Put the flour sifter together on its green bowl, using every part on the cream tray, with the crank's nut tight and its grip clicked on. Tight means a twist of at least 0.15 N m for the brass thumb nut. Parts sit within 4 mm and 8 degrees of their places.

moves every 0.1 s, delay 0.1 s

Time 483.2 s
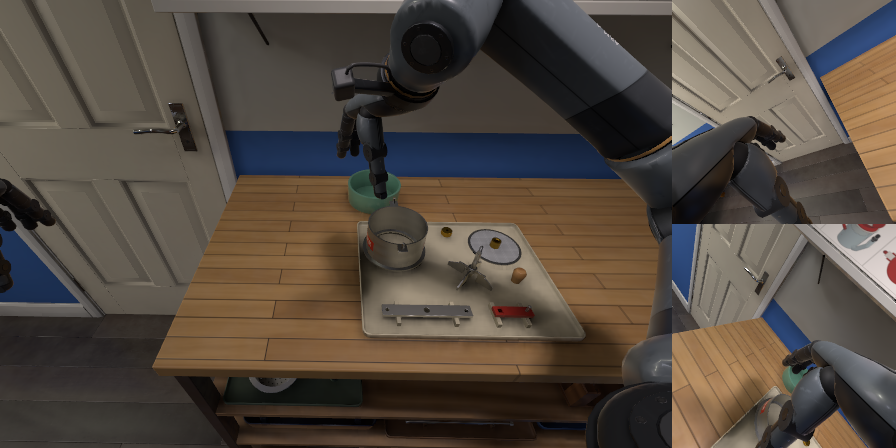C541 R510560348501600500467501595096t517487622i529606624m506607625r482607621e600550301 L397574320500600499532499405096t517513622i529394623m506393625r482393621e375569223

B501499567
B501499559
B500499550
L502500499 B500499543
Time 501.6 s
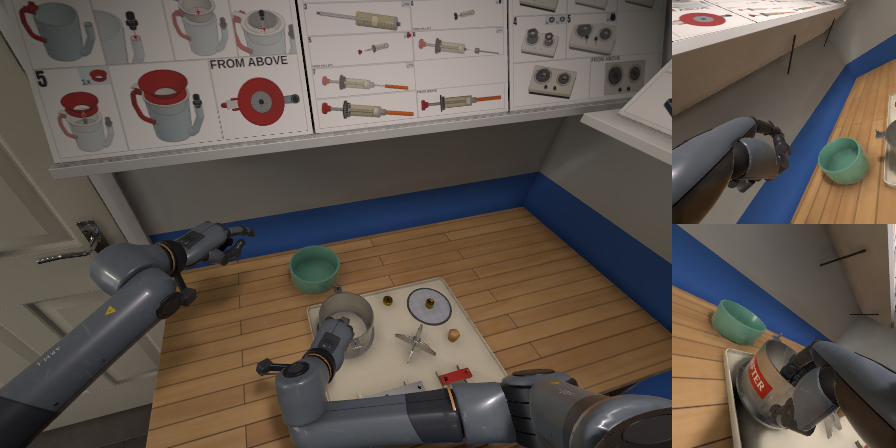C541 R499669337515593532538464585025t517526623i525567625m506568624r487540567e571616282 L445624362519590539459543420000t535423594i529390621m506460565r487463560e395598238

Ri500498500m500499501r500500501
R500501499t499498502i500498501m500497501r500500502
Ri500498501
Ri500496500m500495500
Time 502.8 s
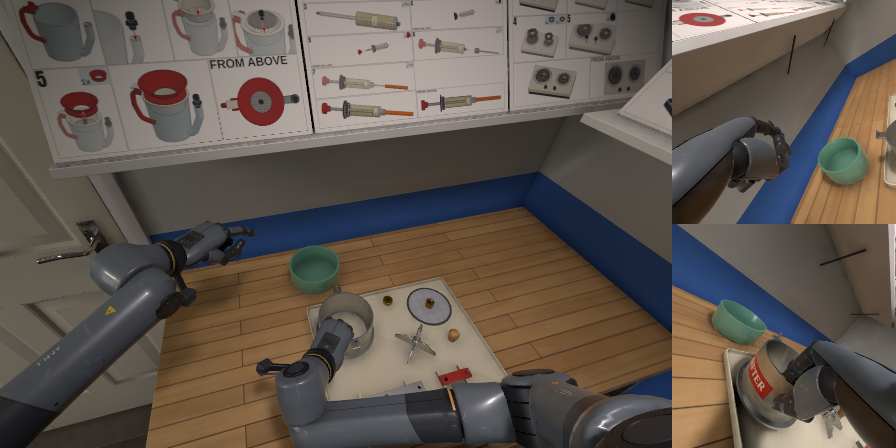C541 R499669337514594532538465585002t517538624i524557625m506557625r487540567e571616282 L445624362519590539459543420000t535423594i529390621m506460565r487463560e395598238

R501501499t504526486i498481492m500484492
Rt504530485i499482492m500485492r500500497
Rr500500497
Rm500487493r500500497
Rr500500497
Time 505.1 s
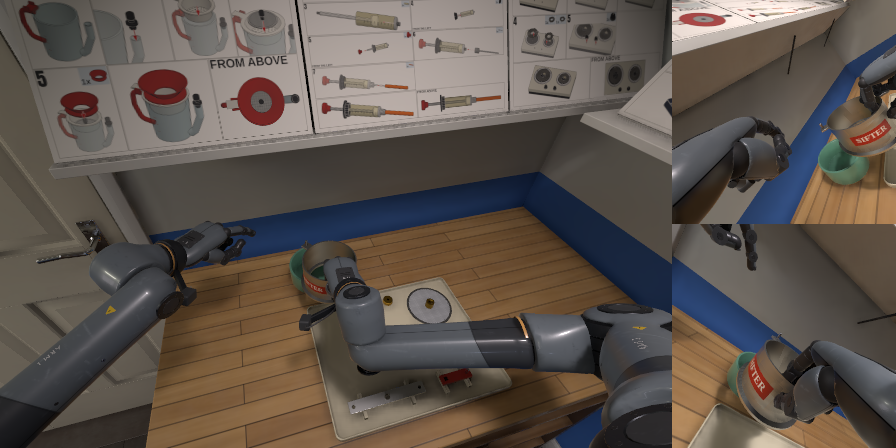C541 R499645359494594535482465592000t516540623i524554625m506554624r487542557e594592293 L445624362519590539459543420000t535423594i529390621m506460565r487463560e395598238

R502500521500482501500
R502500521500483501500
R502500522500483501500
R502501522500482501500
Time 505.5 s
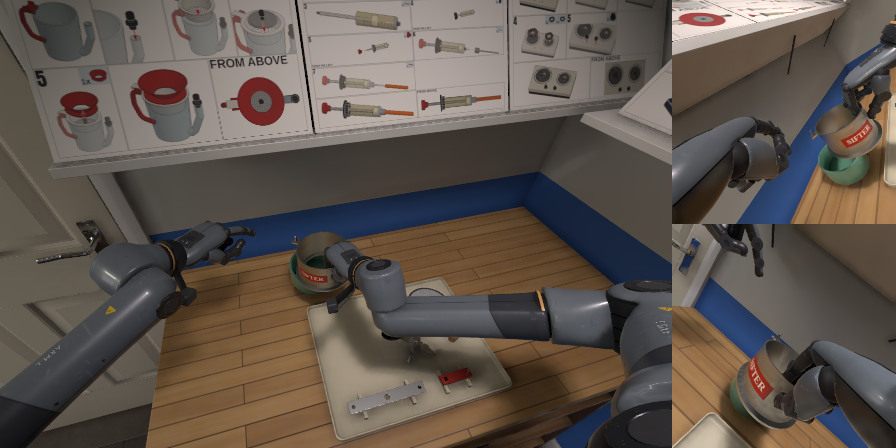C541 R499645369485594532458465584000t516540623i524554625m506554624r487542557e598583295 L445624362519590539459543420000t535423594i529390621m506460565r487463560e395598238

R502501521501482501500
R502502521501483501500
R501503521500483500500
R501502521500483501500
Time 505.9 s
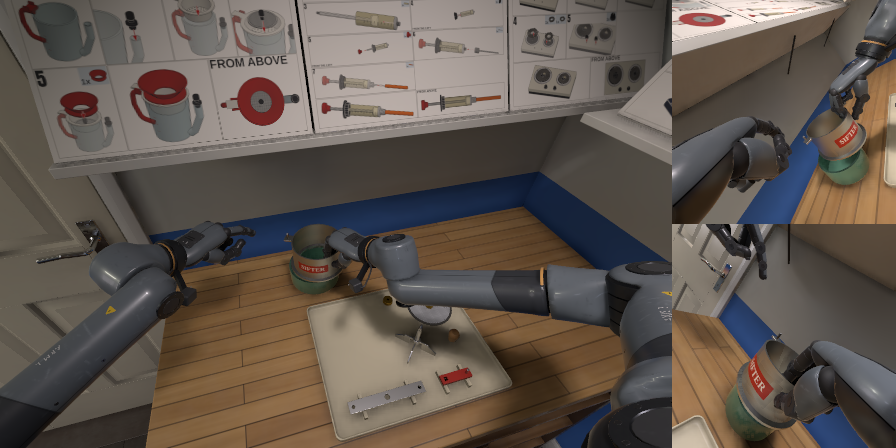C541 R499645379477594526437465569000t516540623i524554625m506554624r487542557e597579299 L445624362519590539459543420000t535423594i529390621m506460565r487463560e395598238

R501502519500484501500
R502504516500486501500
R502505513501489501500
R502508508501492500500
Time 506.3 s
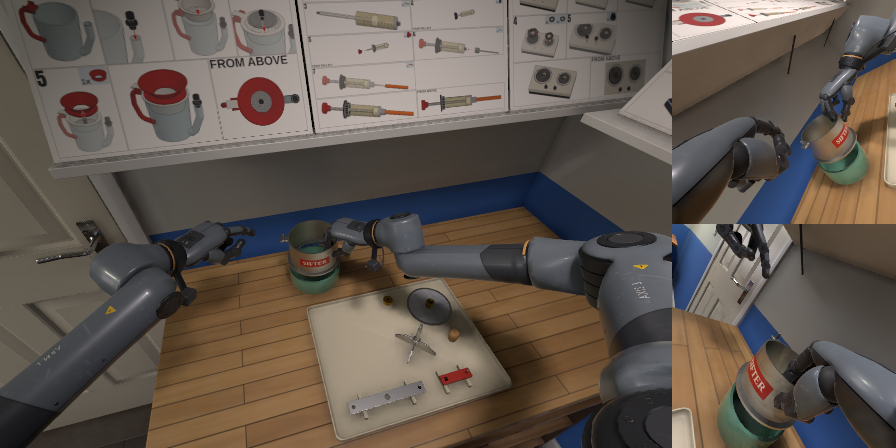C541 R499647388471594519422465552000t516540623i524554625m506554624r487542557e590573306 L445624362519590539459543419000t535423594i529390621m506460565r487463560e395598238

R501509504500495500500t506529486r500501499
R501506500
R501502498
hold
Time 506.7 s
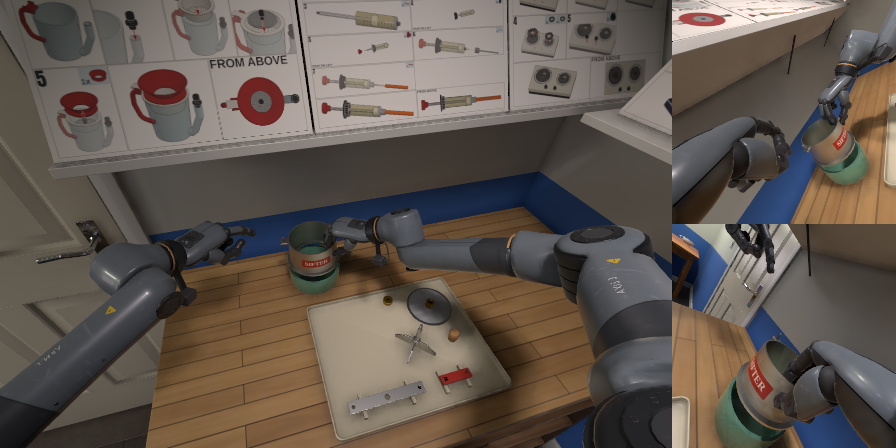C541 R499650391469594516417465545000t517540623i524554625m506554624r486543556e585575309 L445624362519590539459543419000t535423594i529390621m506460565r487463560e395598238

hold
hold
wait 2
R500499497501500501500
hold
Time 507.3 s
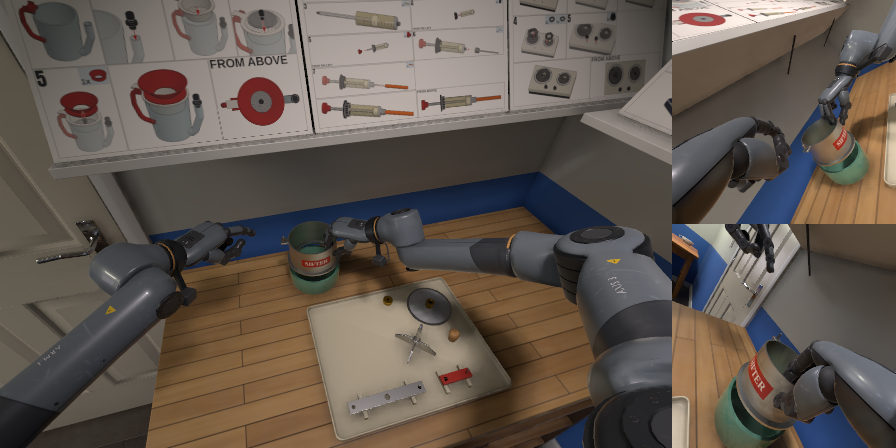C541 R499650391470594517418465545000t517540623i524554625m506554624r486543556e585575309 L445624362519590539459543420000t535423594i529390621m506460565r487463560e395598238

hold
R501500497
hold
R502501497
R502503497
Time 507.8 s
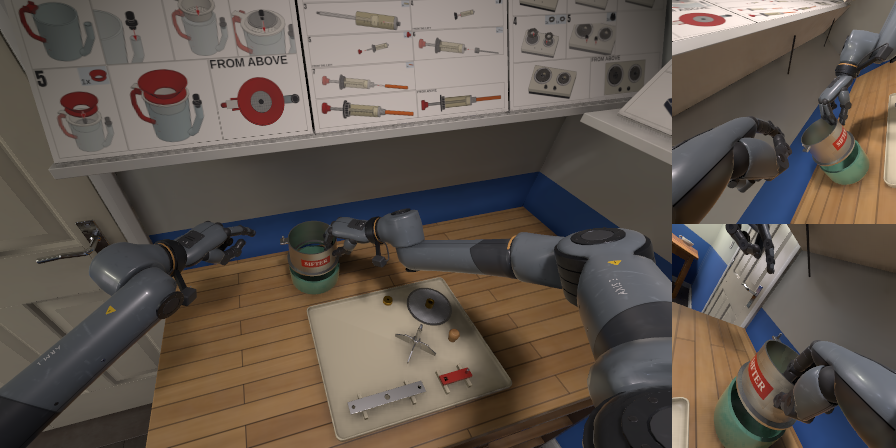C541 R499650391469594517418465545000t517540623i524554625m506554624r486543556e585575308 L445624362519590539459543420000t535423594i529390621m506460565r487463560e395598238

R502505498500500501500
R502506498
R502505498500500502500
R501505497
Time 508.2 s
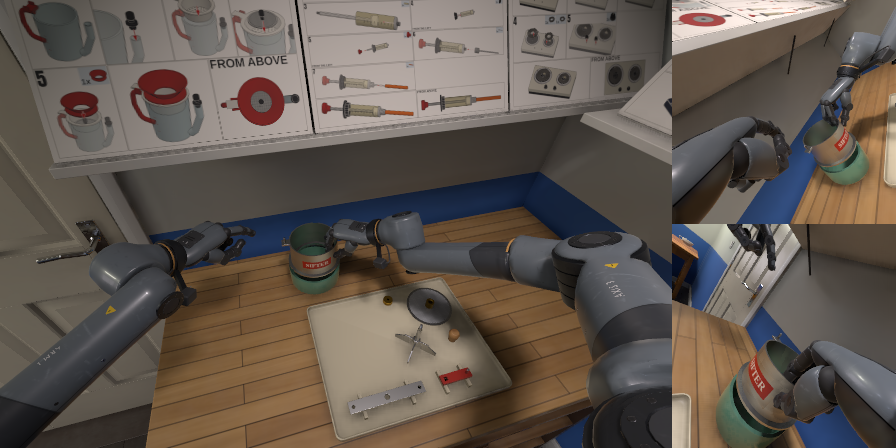C541 R500652391469594517418465545000t517540623i524554625m506554624r486543556e585577308 L445624362519590539459543420000t535423594i529390621m506460565r487463560e395598238

R502506497
R501505497
R501504498500501501500
R501505497
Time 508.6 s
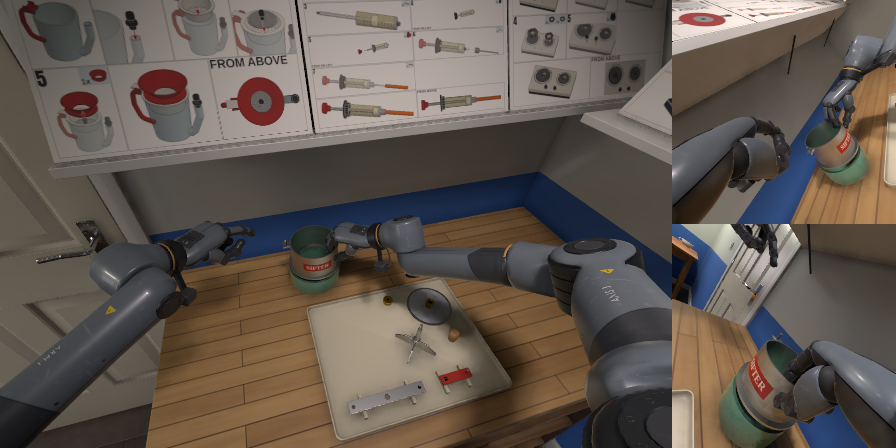C541 R500655391468593517418464545000t517540623i524554625m506554624r486543556e584579307 L445624362519590539459543420000t535423594i529390621m506460565r487463560e395598238

R501505497
R501505497
R501506497
R501505497
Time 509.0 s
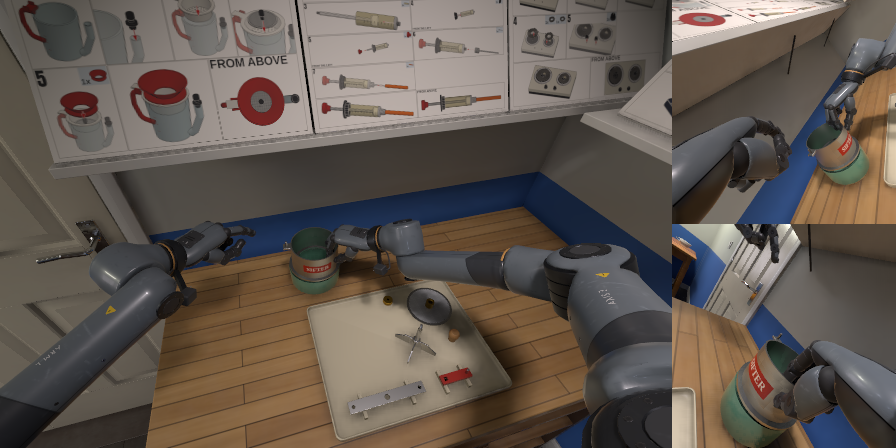C541 R500657391467593517419463545000t517540623i524554625m506554624r486543556e583581307 L445624362519590539459543420000t535423594i529390621m506460565r487463560e395598238

hold
hold
R500501497t505525488i499485493m500489494
Rt502511496i499494498m500495498
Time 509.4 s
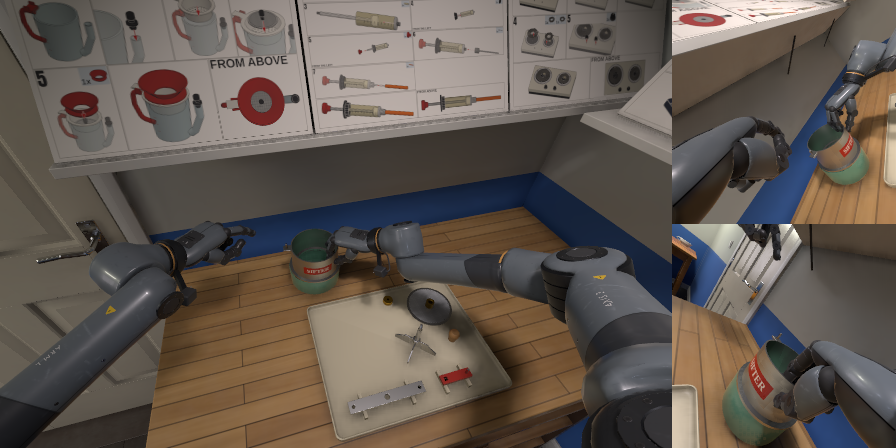C541 R500658391467593517419463545000t517541623i524554625m506554624r486543556e583582307 L445624362519590539459543420000t535423594i529390621m506460565r487463560e395598238

Rt500499500i500501500m500501500
Rt500499500i500501500
R501500498500500500500t500498500i500501500m500502500
Rt500498500i500502500m500502500
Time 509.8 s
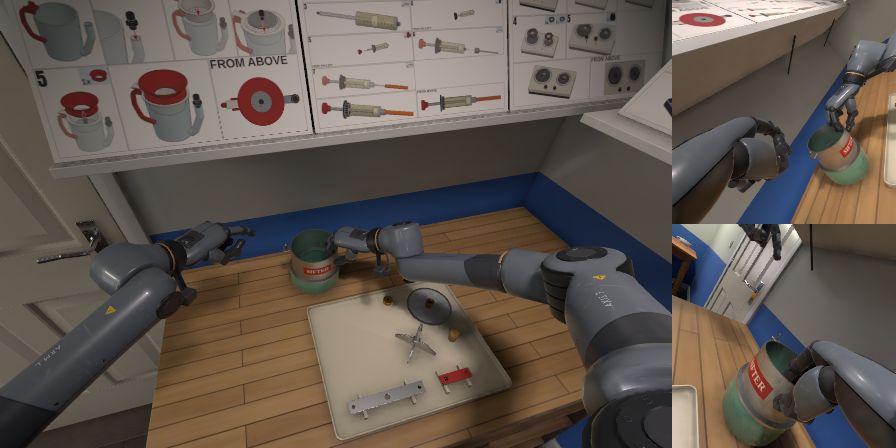C541 R500658391467593517419463545001t517539623i524556625m506556625r486543556e583582307 L445624362519590539459543420000t535423594i529390621m506460565r487463560e395598238

Rt500496500i500505500m500504500r500500501
R501501497t500490500i501510500m500509500r500499505
Rt500491500i501508500m500507500
Rt500494500r500499505
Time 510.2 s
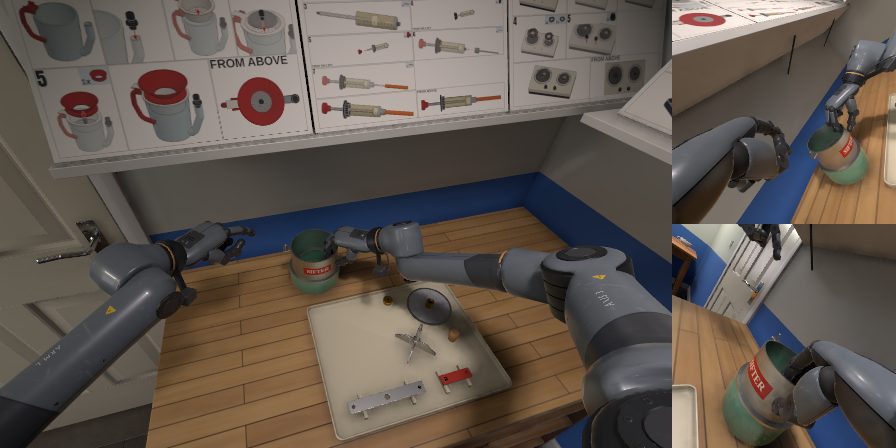C541 R500658391467593517419463545010t517534623i525561625m506561624r486543558e583582307 L445624362519590539459543420000t535423594i529390621m506460565r487463560e395598238

Rr500499505
Rr500499505
Rr500499504
hold
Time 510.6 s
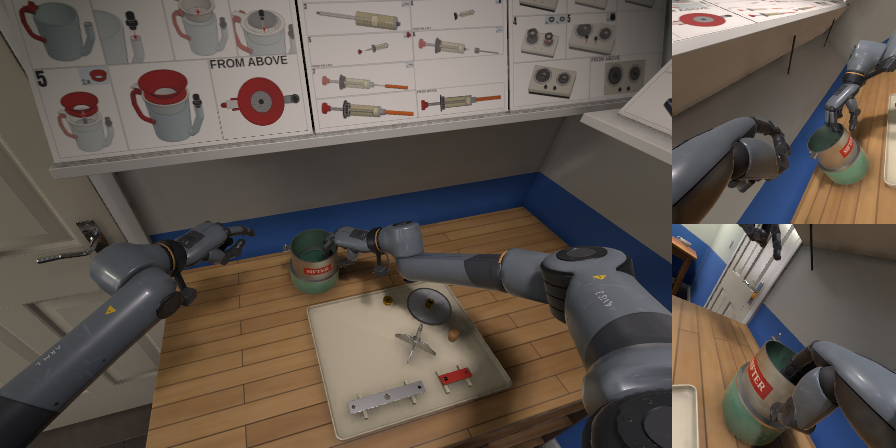C541 R500658391467593517419463545020t517528623i525566625m506565624r487541565e583582307 L445624362519590539459543420000t535423594i529390621m506460565r487463560e395598238

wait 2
R501499497t500499500i500501499m500502500
R500492497
R500483498t500498500i500502500
R502473497t500497500i500503500m500502500
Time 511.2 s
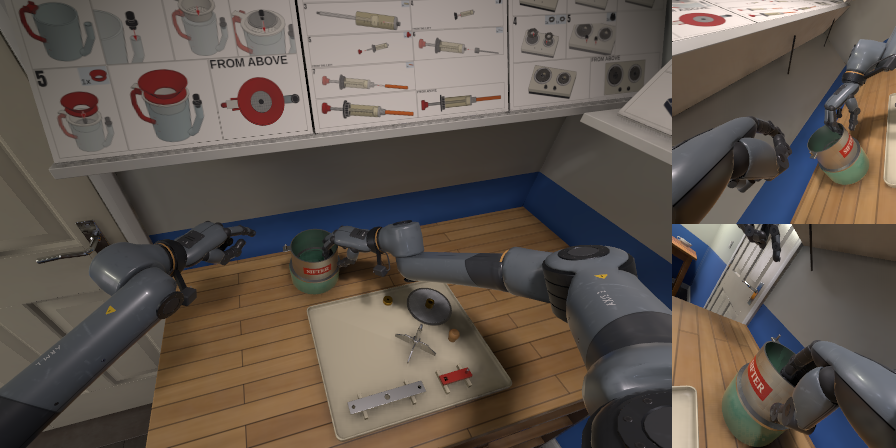C541 R500656391467593517419463545022t516528623i525566624m506566624r487541566e584581307 L445624362519590539459543420000t535423594i529390621m506460565r487463560e395598238

R503467496500501500500m500502500
R513468494498505499500t500496500i500504500m500504500
R526474490496510497500t500498500i500502500m500502500
R536488487495514496500t500497500i500503500m500503500
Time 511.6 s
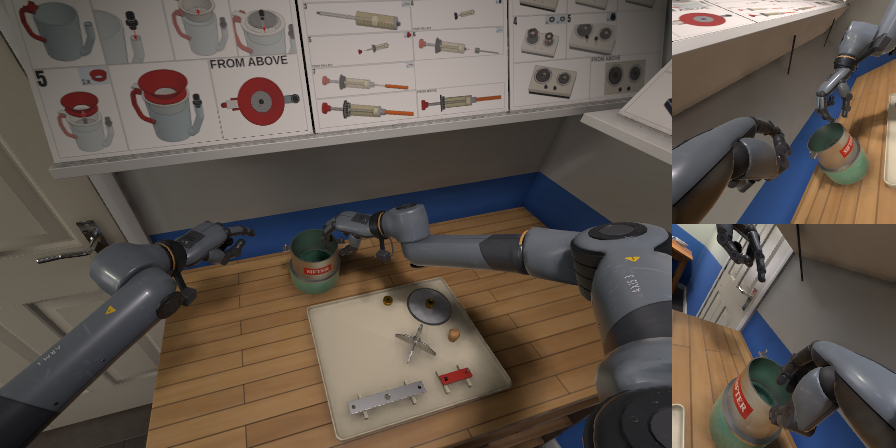C541 R503643390469593517420464548028t516525623i526569624m506569625r487541566e590570307 L445624362519590539459543420000t535423594i529390621m506460565r487463560e395598238

R541503485494516496500
R542512486494516496500t501497500i500502500m500502500
R541515487494516496500m500502500
R540517486494516496500i500501500
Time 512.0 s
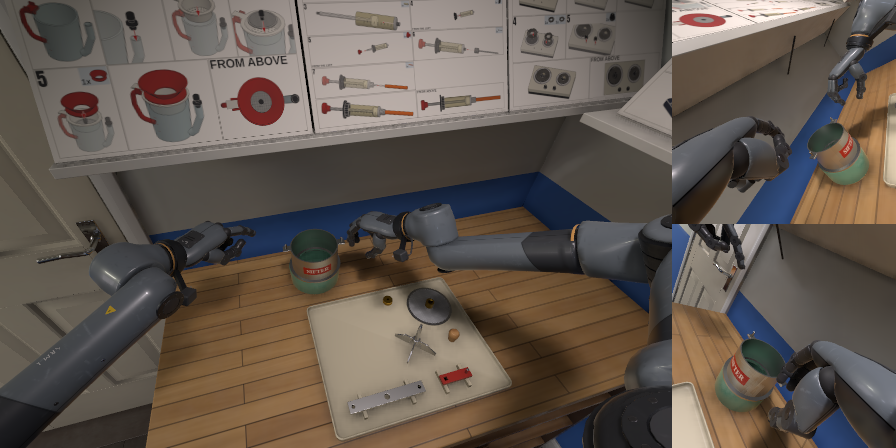C541 R520642386479596516432474568033t516522623i526572624m506572625r487541566e601561300 L445624362519590539459543420000t535423594i529390621m506460565r487463560e394598238

R540518486494516496500t500499500i500501500
R541518486494516495500
R542518485494516495500t500499500i500501500m500501500
R541517486494516496500e500493501
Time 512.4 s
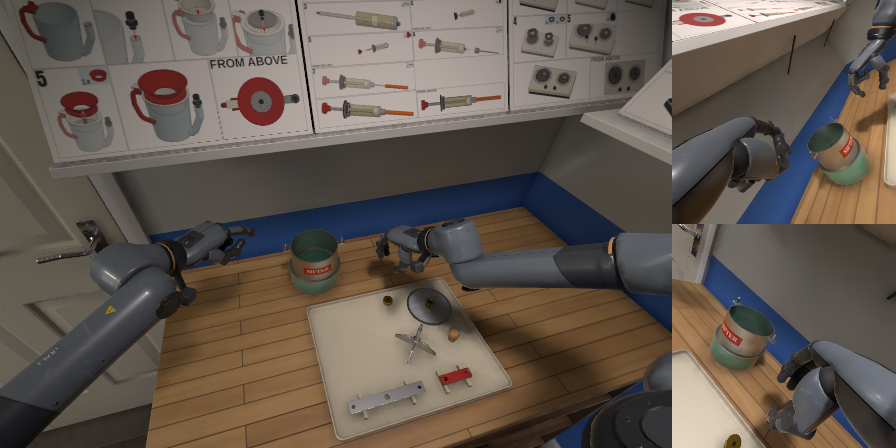C541 R538649380488599511450484585036t517521623i526573624m506573625r487541566e607558294 L445624362519590539459543420000t535423594i529390621m506460565r487463560e395598238

R541519486494516496500t500498500i500501500m500501500
R539522488494516496500
R535529488495514496500
R527531491496511497500
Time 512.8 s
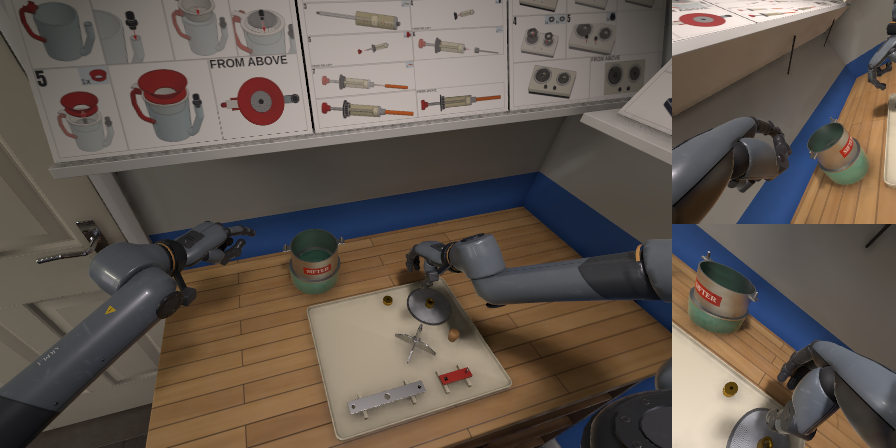C541 R556657375496600504471495596039t517519623i526574624m506574625r487541566e610555290 L445624362519590539459543420000t535423594i529390621m506460565r487463560e395598238

R517532493497507498500
R509526496
R504520497500501499500
R501512498
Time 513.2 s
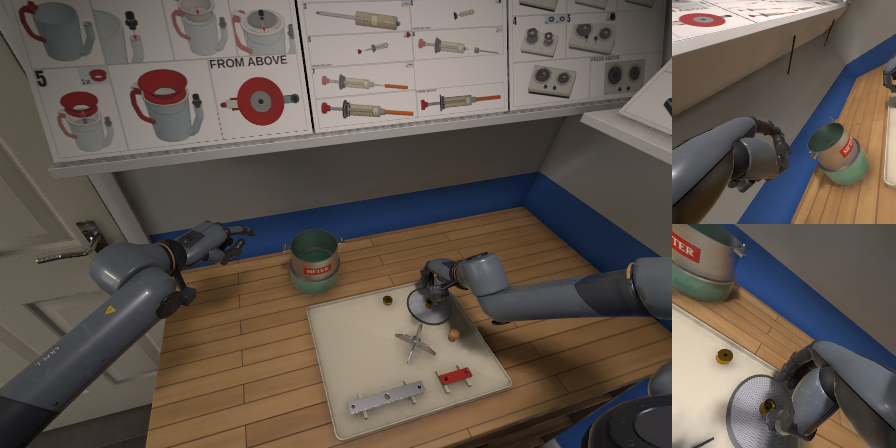C541 R564668373500600500482500598039t517519623i526574624m506574625r487541566e609561290 L445624362519590539459543420000t535423594i529390621m506460565r487463560e394598238

hold
R501501497
hold
R501502497t500502500i500499500m500499500
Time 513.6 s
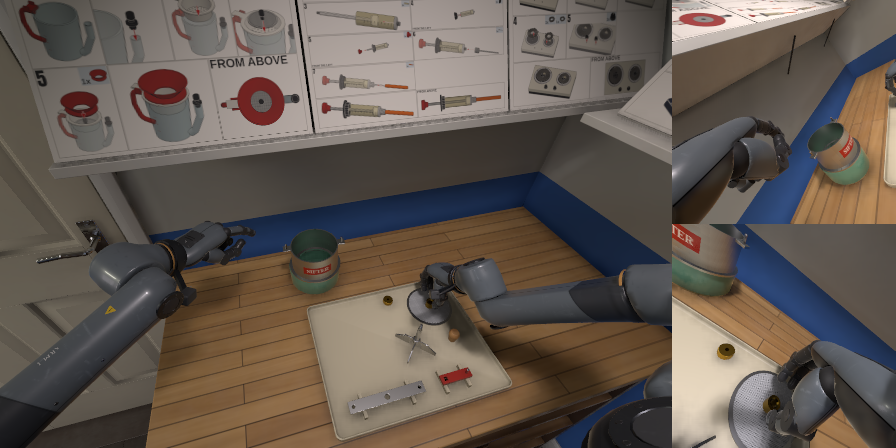C541 R564672372500600500483500598039t517519623i526574624m506574625r487541566e609564291 L445624362519590539459543420000t535423594i529390621m506460565r487463560e395598238

R502508498t500503500m500498500
R503516498500501500500t500501500m500499500
R503518498t500504500i500496500m500496500
R502516498t500506499i500497500m500497499r500500499
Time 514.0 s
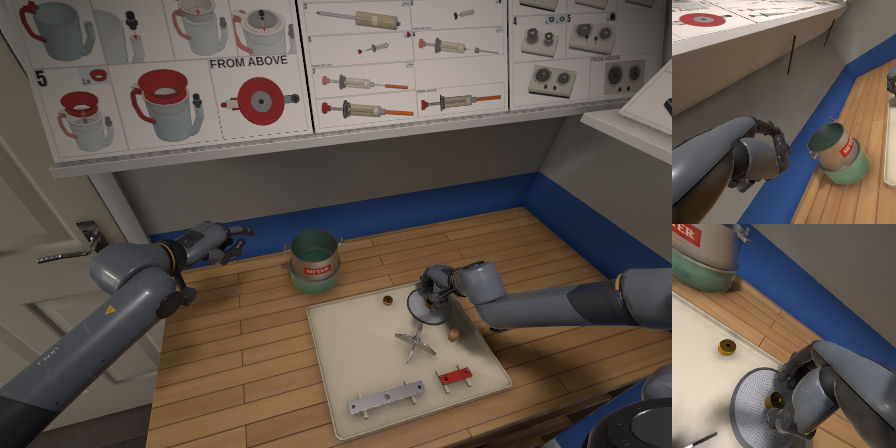C541 R565674372500600500483500598036t517520623i526574624m506573625r487541566e608567291 L445624362519590539459543420000t535423594i529390621m506460565r487463560e395598238

R501510498t500500501i500500501m500499500r500499500
Rt500501500i500499500m500499500
R501501498t500508499i500495499m500495499r500500499
R501501498t500503500i500496500m500497500r500500501
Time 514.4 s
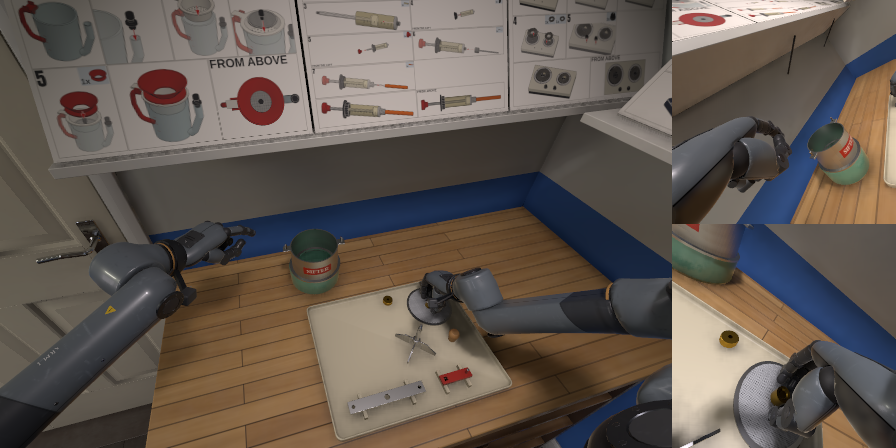C541 R565680372500600500483500599032t517523623i526572625m506571624r487540566e607571290 L445624362519590539459543420000t535423594i529390621m506460565r487463560e394598238

Rt500503500i500496500m500496500
Rt500501501i500497501m500497501r500500501
Ri500495500m500496500
Rt500503500i500495500m500495500
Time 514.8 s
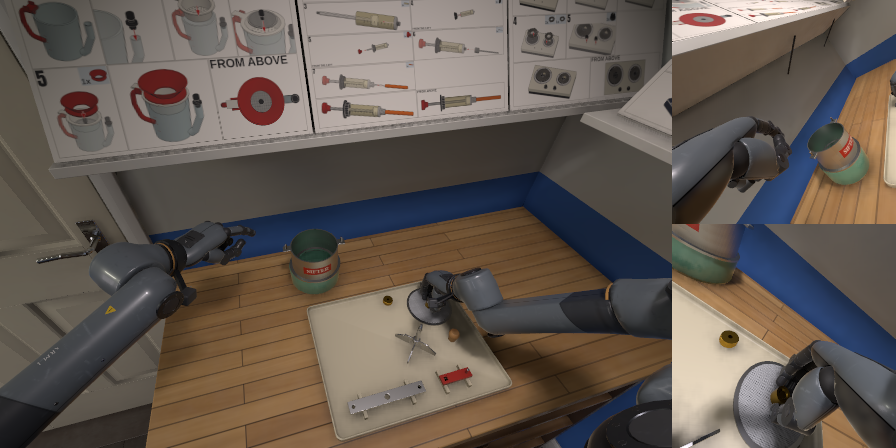C541 R565680372500600500483500599022t517527623i525567625m506566624r487540567e607571290 L445624362519590539459543420000t535423594i529390621m506460565r487463560e395598238

Rt500504500i499494500m500495500
Rt500505500i500499500m500495500
Rt500499500m500495500
Rt500505499i500495499m500498499
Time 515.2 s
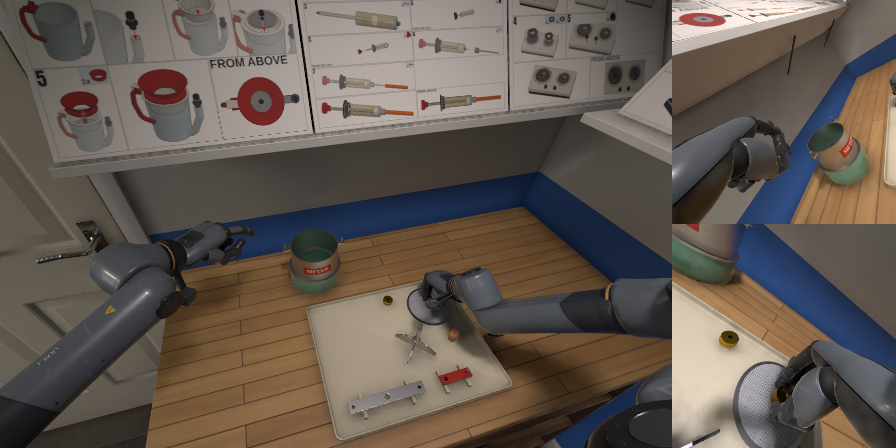C541 R565680373500600500483500599016t517530624i525563625m506561625r487540567e607571290 L445624362519590539459543420000t535423594i529390621m506460565r487463560e395598238

Rt501514495i499490497m500495497r500500498
Rt502521493i499488496m500493496r500500497
R501502498
R500502498i499489497m500492497r500500497
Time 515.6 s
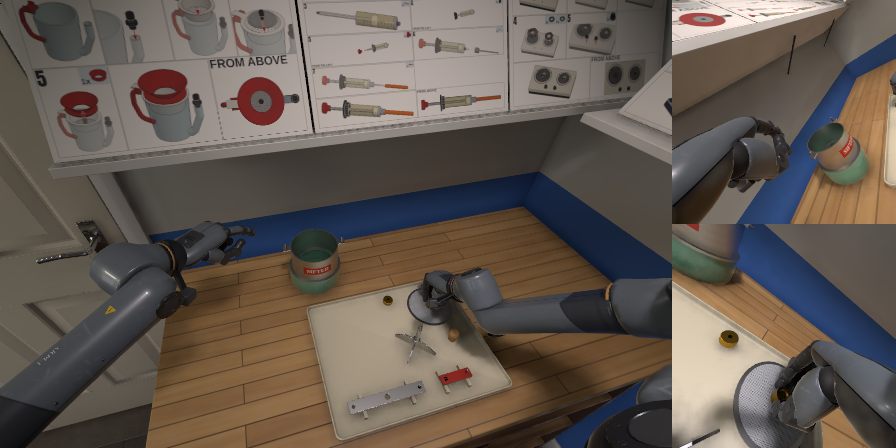C541 R565680372500600500483500599013t516531623i525561625m506559624r487540565e607571290 L445624362519590539459543420000t535423594i529390621m506460565r487463560e395598238

Rr500500497
Rt503520493i499488496
Rm500492496r500500497
hold
R501501497t503521493r500500497
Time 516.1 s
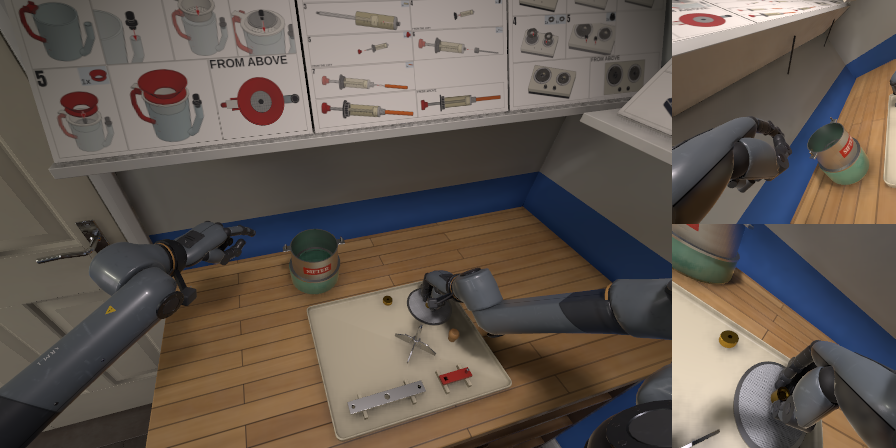C541 R565680373500600500483500599013t516531623i525561625m506559624r487540561e607571291 L445624362519590539459543420000t535423594i529390621m506460565r487463560e395598238

R501495497i499488496m500492496r500501497e494496509
R500486498e496488509
R499475499t503522492m500491496e498481508
R497469498t503523492i499487495r500501499e499477506
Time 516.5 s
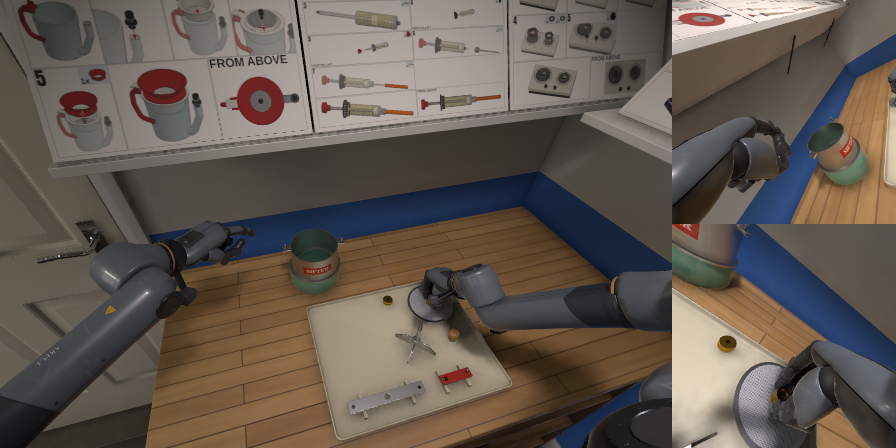C541 R565675372500600500483500599013t516531623i525561625m506559624r487541557e608567291 L445624362519590539459543420000t535423594i529390621m506460565r487463560e394598238

R492463500500499500500t504525491i499486495m500490496e497476508
R485459503500498500500t504526490m500489495r500502499e495474509
R477462505500498500500e491479513
R470466508500497500500i499485495
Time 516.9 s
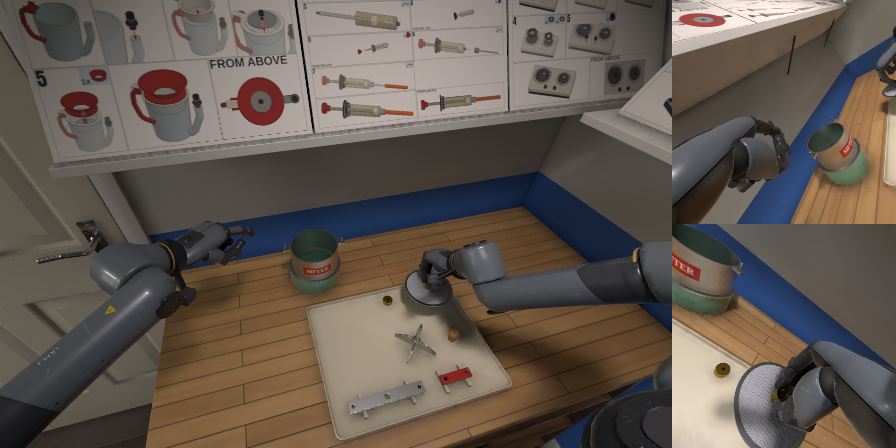C541 R561661374500600501482500598012t516531623i525561625m506559624r487542557e609555291 L445624362519590539459543420000t535423594i529390621m506460565r487463560e394598238

R464471510500497500500
R460477511500497500500
R457482512500496500500
R456485513500496500500
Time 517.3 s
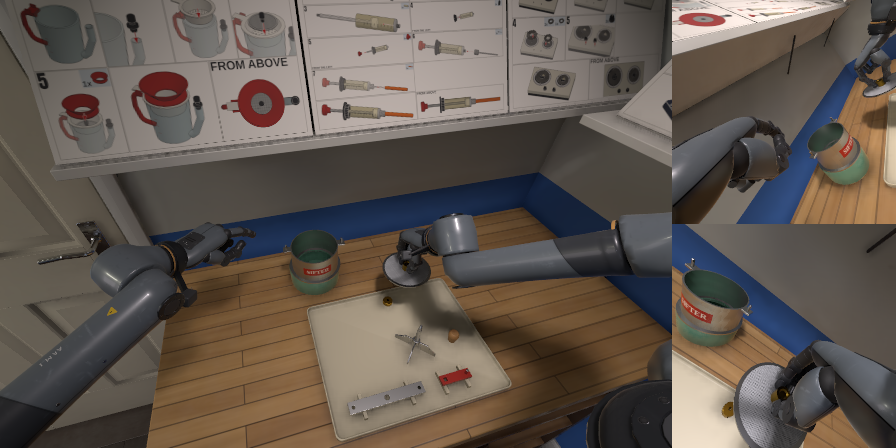C541 R543647380500600501477499597012t516532623i525561625m506559624r486543556e605551296 L445625362519590539459543420000t535423594i529390621m506460565r487463560e395599238

R456487513500496500500
R455488513500496500500e466504529
R455490514500496500500
R454491514500496500500
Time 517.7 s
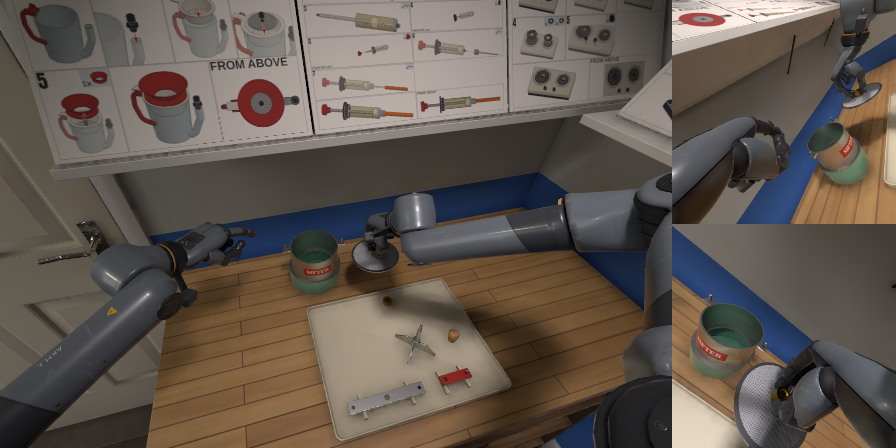C541 R526642386500600500472500596012t516532623i525561625m506559624r486543556e595552305 L445624362519590539459543419000t535423594i529390621m506460565r487463560e395599238

R454494513500496500500
R454496513501496500500
R455498513501497500500e452509521
R459499512501497500500
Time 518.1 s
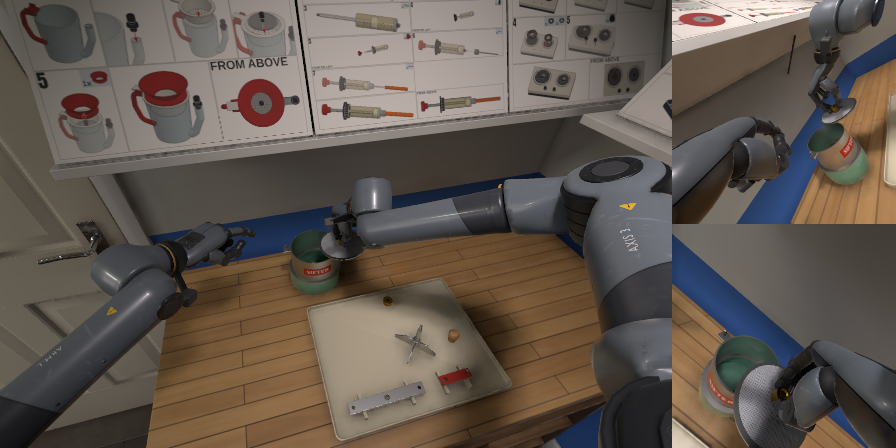C541 R503639394500600500465500594012t516532623i525561625m506559624r486543556e581554315 L445624362519590539459543420000t535423594i529390621m506460565r487463560e395599238

R464501510501497500500
R470504507500497500500
R481508503
R491510501
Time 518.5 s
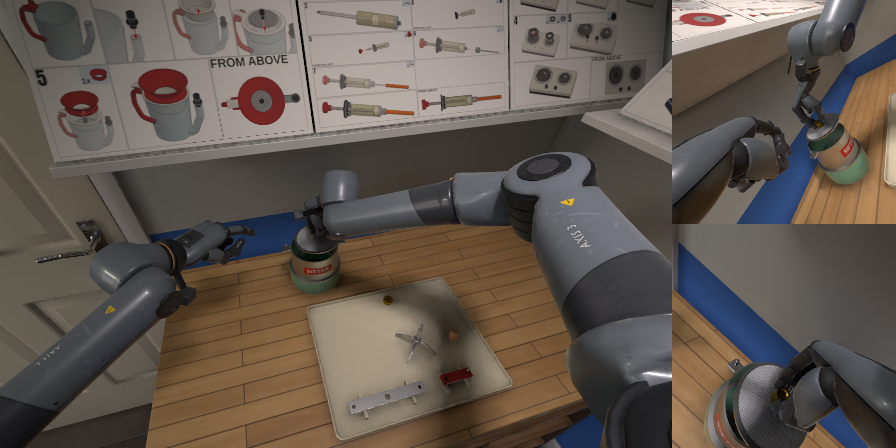C541 R489639398501600500461501592012t516532623i525561625m506559624r486543556e566556320 L445623362519590539459543420000t535423594i529390621m506460565r487463560e395598238

R498508499
hold
hold
hold
R503504498502500503500t505525491
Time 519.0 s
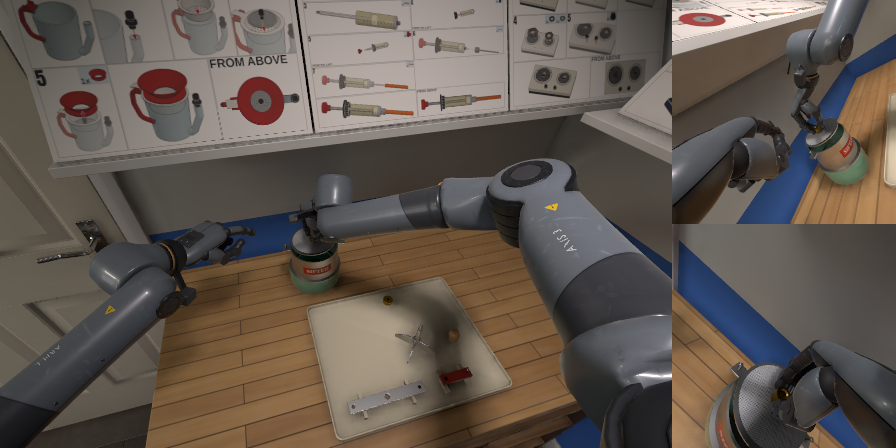C541 R486642400500600500461500592012t516532623i525561625m506559624r486543556e562558320 L445624362519590539459543420000t535423594i529390621m506460565r487463560e394598238

R505509498503500505500
R505518497502500504500
R503524497
R501526497
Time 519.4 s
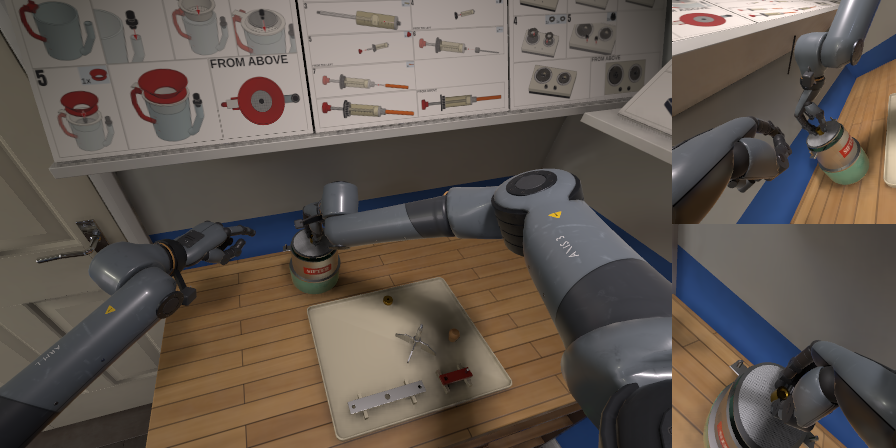C541 R486646400496600503461496592012t517531623i525561625m506559624r486543556e564562320 L445623362519590539459543420000t535423594i529390621m506460565r487463560e395598238

R500526497
R501522496e479515500
R502518496
R502514497
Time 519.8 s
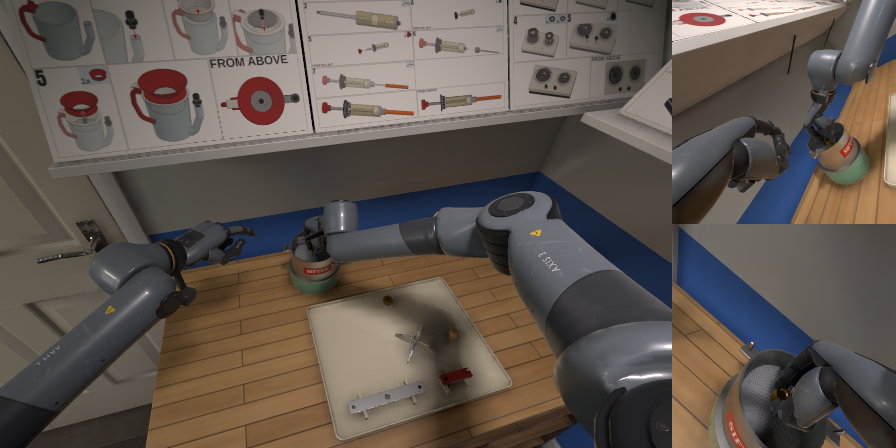C541 R487657400495600503461496592012t518531623i525561625m506559624r486543556e561569319 L445624362519590539459543420000t535423594i529390621m506460565r487463560e395598238

R502513496
R501512496
R501511496
R501506496
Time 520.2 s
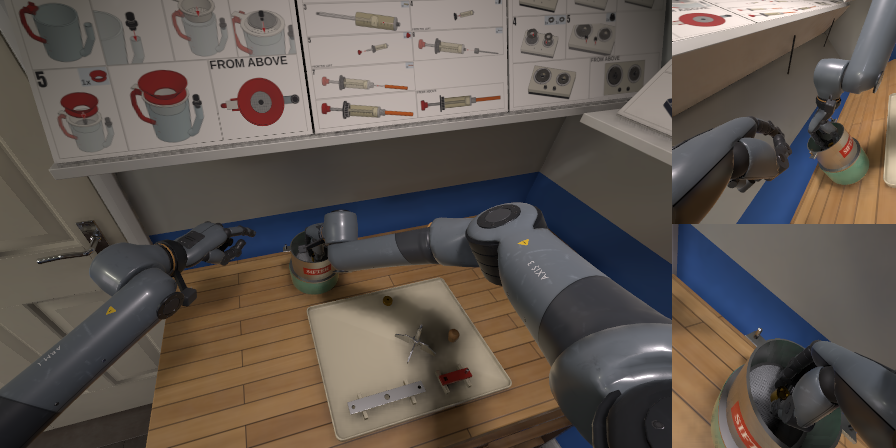C541 R486663400495600503461496592012t518531623i525561625m506559624r486543556e559574318 L445624362519590539459543420000t535423594i529390621m506460565r487463560e395598238

R502502496
hold
hold
hold
